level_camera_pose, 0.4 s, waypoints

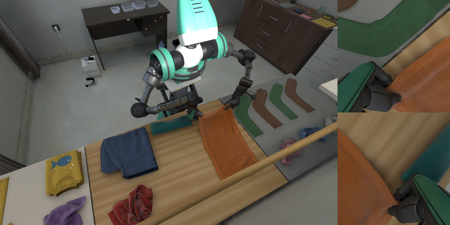R 220 875 625, 73 64 26, -59 77 -25, 0, tips 12 40 125, 22 50 126, 1 50 126, -12 47 122, -27 49 110. L 416 873 696, -71 64 -30, -61 -77 -20, 0, tips 15 -38 125, 23 -51 126, 4 -47 126, -12 -47 122, -27 -49 109. Base. Camera 1738, 1 80 61, 100 -1 0
R555719406573564526441577475000t500500500i500500500m500500500r500500500l500500500 L604718424429564470439423480000t500500500i500500500m500500500r500500500l500500500 B500500500

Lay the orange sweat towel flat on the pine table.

R555719407572563527441577477000t509537480i497479490m504488494 L604718425429563470440423480000t505463481i496522489m501510493
